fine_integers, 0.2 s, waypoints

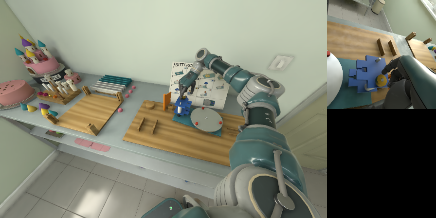R 515 -416 139, -1 0 -100, -12 99 0, 50, tips 15 2 124, 15 91 125, 6 43 74, -10 40 66, -21 39 60. Base. Head -29 46. Camera 124 -45 560, 61 -33 -72, -48 -88 0
51488,-41603,13939,1875,-31290,1,4963,1511,237,12414,1483,9093,12522,647,4307,7382,-975,4041,6590,-2145,3883,5977,0,0,0,-5009,8008

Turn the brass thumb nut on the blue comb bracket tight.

51387,-40318,13829,1875,-31278,-11,3020,1664,2003,10660,1555,8551,11965,649,4322,7353,-981,4086,6598,-2122,3936,5933,-2,4,9,-4990,8006
